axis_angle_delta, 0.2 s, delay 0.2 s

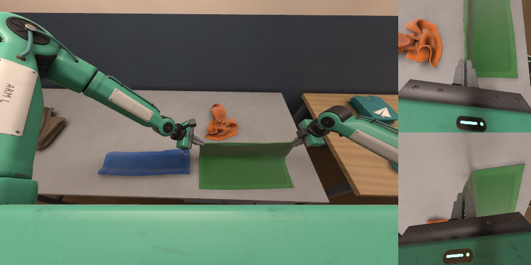R 489 -447 943, 11 9 -99, -99 0 -11, 3. L 491 -9 946, 8 -68 -73, -97 10 -21, 3. Base. Head 0 54. Camera 128 -2 1538, 58 0 -81, 0 -100 0

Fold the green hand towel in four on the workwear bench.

right position: -3.2 -0.1 -1.2; rotation: 0.00 -1.00 0.00 6.3; gripper: 0.0
left position: -3.3 0.1 -1.3; rotation: 0.02 -1.00 0.00 6.0; gripper: 0.0
base: 0.0 0.0 0.0
